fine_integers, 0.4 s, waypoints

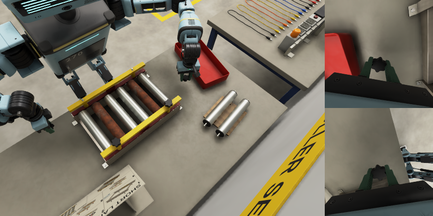R 343 -331 904, 0 0 -100, -98 18 0, 33. L 523 357 860, -1 0 -100, -53 -85 0, 34. Base. Camera 920 -201 1716, -35 34 -87, 66 75 3
34275,-33062,90415,20136,-24092,35,3346,52293,35710,85998,30172,-8680,-76,3353,0,0,0

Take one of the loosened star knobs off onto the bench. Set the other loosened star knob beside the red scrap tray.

33525,-36828,83531,13786,-28214,30,2345,53591,36952,81636,29848,-10019,-35,2367,-5,-1,1
